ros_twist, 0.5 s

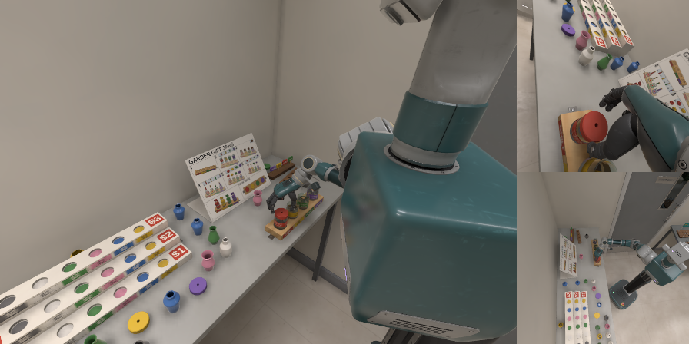R 232 -497 119, 1 0 -100, 94 33 1, 65, tips 15 7 124, 23 87 125, 6 87 125, -10 41 64, -21 39 58. Base. Camera 195 294 780, 15 -84 -53, -98 -19 3

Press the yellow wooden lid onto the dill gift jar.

twist: {linear: {x: 0.108, y: 0.145, z: 0.022}, angular: {x: 0.00, y: 0.00, z: 0.00}}
gripper: {position: 0.064}
thumb: {thumb_x: 0.000, thumb_y: 0.000, thumb_z: 0.000}
index: {index_x: 0.000, index_y: 0.000, index_z: 0.000}
middle: {middle_x: 0.000, middle_y: 0.000, middle_z: 0.000}
ring: {ring_x: 0.000, ring_y: 0.000, ring_z: 0.004}
little: {little_x: 0.000, little_y: 0.000, little_z: 0.000}
cmd_vel: {linear: {x: 0.000, y: 0.000}, angular: {z: 0.000}}
